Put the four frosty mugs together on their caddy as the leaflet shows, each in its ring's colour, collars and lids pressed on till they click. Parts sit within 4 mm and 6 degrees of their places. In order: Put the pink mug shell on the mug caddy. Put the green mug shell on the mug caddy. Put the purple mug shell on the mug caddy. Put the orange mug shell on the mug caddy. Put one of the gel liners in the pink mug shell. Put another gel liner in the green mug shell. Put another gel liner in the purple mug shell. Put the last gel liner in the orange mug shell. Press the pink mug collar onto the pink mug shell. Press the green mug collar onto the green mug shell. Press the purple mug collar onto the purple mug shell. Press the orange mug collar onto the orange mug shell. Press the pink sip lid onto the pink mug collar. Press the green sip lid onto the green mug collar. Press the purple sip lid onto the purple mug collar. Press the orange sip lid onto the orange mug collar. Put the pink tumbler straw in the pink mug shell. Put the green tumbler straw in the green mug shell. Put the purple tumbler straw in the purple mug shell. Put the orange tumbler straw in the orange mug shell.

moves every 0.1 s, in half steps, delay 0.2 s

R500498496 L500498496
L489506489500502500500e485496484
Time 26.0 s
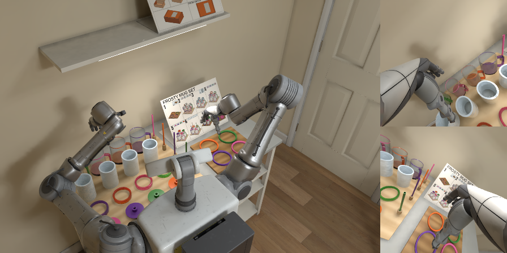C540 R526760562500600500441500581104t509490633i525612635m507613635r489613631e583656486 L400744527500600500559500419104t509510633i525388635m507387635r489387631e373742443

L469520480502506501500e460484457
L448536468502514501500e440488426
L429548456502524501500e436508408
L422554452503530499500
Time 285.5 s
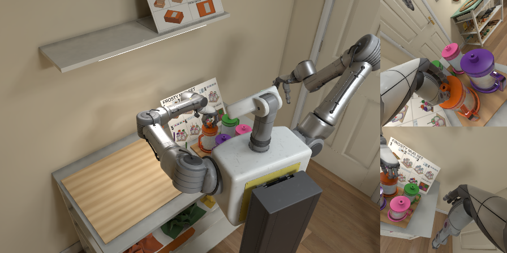C540 R616731590500600500458500591104t509490633i525612635m507613635r489613631e657627505 L528782591503600504406504466016t516465633i526433634m506433634r489454560e456715511

L498512496t503472489
L498498496t503472489
L498492496t501486495i499506498m500507497
Lt500500499i499500500m500501500
Lt500501500i499500500m499500500
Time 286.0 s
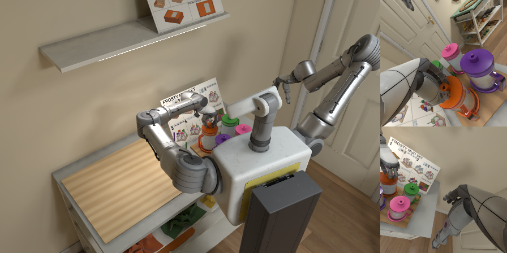C540 R616731591500600500458500591104t509490633i525612635m507613635r489613631e657627505 L528782591502600504406503466016t516465633i526433634m506432634r489454560e455715511

Li499499500m499500500
Lt500499500i500499500m500499499
L500496497t500500499i500499500m500499499
Lt499503500i500496500m500496499
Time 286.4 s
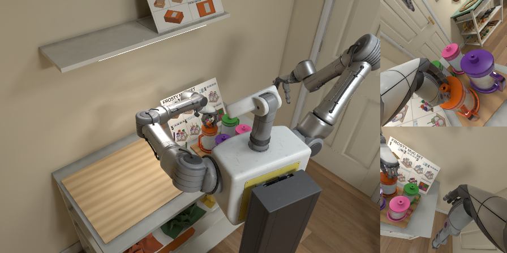C540 R616731591500600500458500591104t509490633i525612635m507613635r489613631e657627505 L528782590503600503406504466021t516468633i525431635m505431635r489454560e455715510

Lt499504500i500496500
Lr500500501
Lt499503501m501498501r500502505
L497484498i500499500r500501506
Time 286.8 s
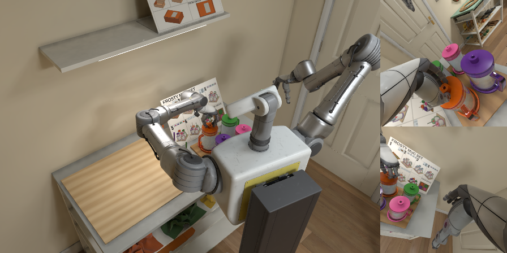C540 R616731591500600500458500591104t509490633i525612635m507613635r489613631e657627505 L528781591503600503406504466027t515471633i525427635m505427634r489454560e455714510

L494460498t500502501i500499501m501498501r500501506
L477446501498496499500t500497501i500502501m501502501r500501507
L455444505498490499500t500499500i500501500m500501500
L430452509498484499500t501491498i500504499m500504499r500501502e469472485
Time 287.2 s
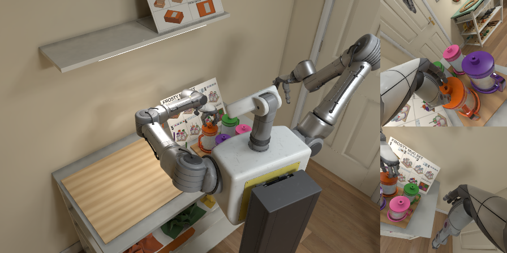C540 R616731591500600500458500591104t509490633i525612635m507613635r489613631e657627505 L527778591503600504406504466031t515473634i525426635m506426635r489455566e454713510

L406464512498478499500t500498500i500502500m500501500r500500501e461470480
L392474515498474499500t500496499i500502500m500502500
L388476517500472500500t501489497i499506498m500505498r500500498
L391476516499470502500t500501500i501500500m500501500r500500501
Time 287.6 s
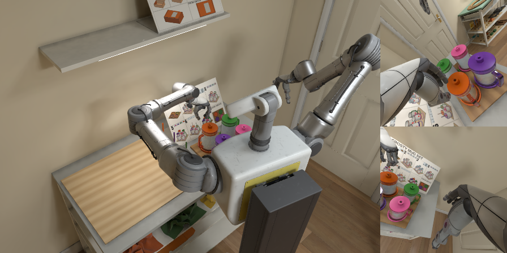C540 R616731591500600500458500591104t509490633i525612635m507613635r489613631e657627505 L511768594503600502412504453023t516468634i525429635m507428635r489456571e444705505

L391478516497468500500t500499500i500501500m500501500r500501500
L391478516500468500500t499508502i501497501m500498501r500500501
L389478515500470500500m500499501e477486481
L389478515500470500500e481482482
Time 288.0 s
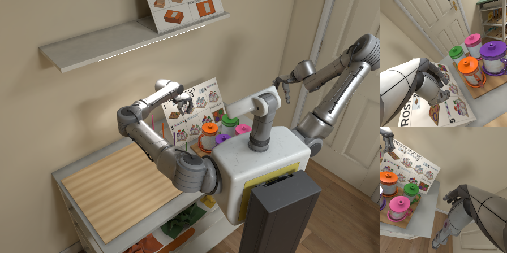C540 R616731591500600500458500591104t509490633i525612635m507613635r489613631e657627505 L490764597503600502422503437018t516465633i525431635m507430635r489457571e438703500

L388480517502470501500
L391488516502472501500
L396502515500476500500
L413510512500482500500
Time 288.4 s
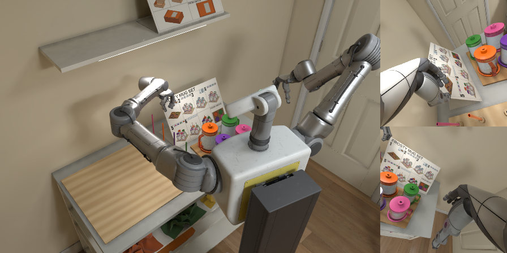C540 R615731591500600500458500591104t509490633i525612635m507613635r489613631e658627505 L467759601503600503438504421024t515469634i526430635m507429635r489457571e432700496

L438514508500490503500
L464510502500496503500
L481504499
L491500496
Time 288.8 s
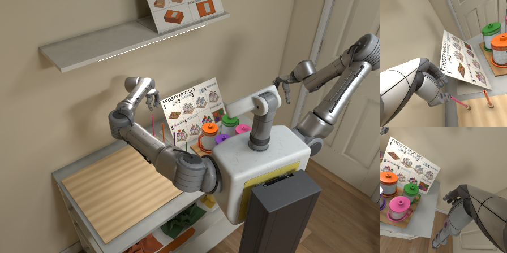C540 R615731591500600500458500591104t509490633i525612635m507613635r489613631e658627505 L448761605502600503449503414024t515469634i526430635m507429635r489457571e432702495

L498500496
hold
L500498497
hold
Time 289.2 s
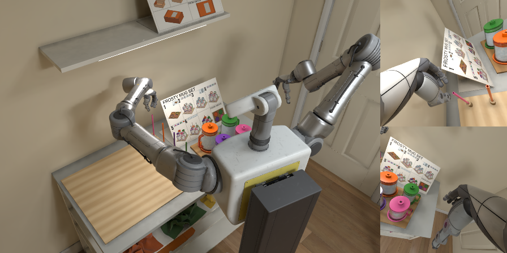C540 R616731591500600500458500591104t509490633i525612635m507613635r489613631e658627505 L446762605502600503450503414024t515469634i526430635m507429635r489457571e433703496

hold
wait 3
L502520497
L503542495e510522507
L503556495e513530509
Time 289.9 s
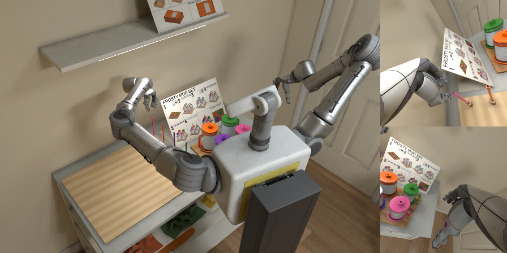C540 R616731591500600500458500591104t509490633i525612635m507613635r489613631e658627505 L446762605502600503450503414024t515469634i526430635m507429635r489457571e433703496

L501554498e516530509
L502544497
L501532496
L499522494
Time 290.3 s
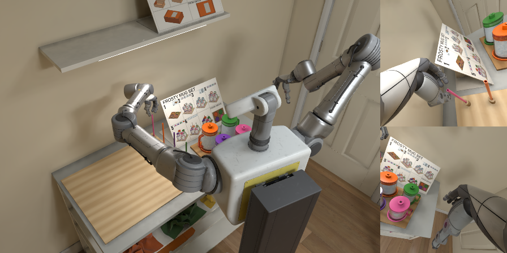C540 R616731591500600500458500591104t509490633i525612635m507613635r489613631e657627505 L446772605502600503450503414024t515469634i526430635m507429635r489456571e434708497

L499522494
L501514496
hold
hold
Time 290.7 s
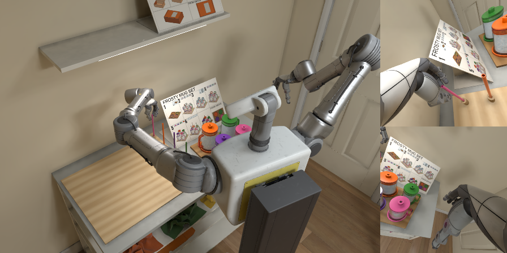C540 R616731591500600500458500591104t509490633i525612635m507613635r489613631e657627505 L446779605502600502450503414024t515469634i526430635m507429635r489456571e435712497

Lt500498500i500501500m500502500
Lt501495500i500504500m500505500
Lm500505500
Lt501496500i500504500m500506499
Lt501497500i500504500m500506499
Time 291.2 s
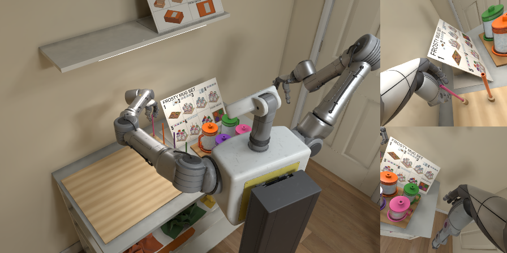C540 R616731591500600500458500591104t509490633i525612635m507613635r489613631e657627505 L446780605502600503450503414018t516467634i526432635m507432636r489456571e435712497

Lt500497500i500504500m500505500
Lt500497500i500504500m500504500
Lt500497500i500504500m500504500
Lt501497500i500504500m500505500
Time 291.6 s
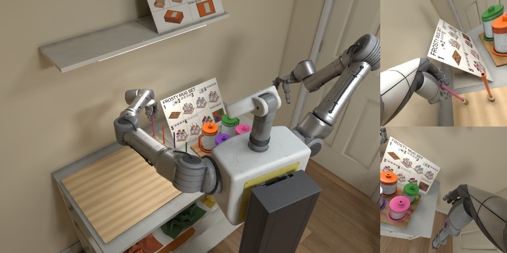C540 R616731591500600500458500591104t509490633i525612635m507613635r489613631e657627505 L446780605502600503450503414009t516463634i526436635m507438635r489456571e435712497

Lt501497500i500505500m500504500
Lt501496500i500505500m500503500
Li500505500
Lt500498499i499501499m500501499
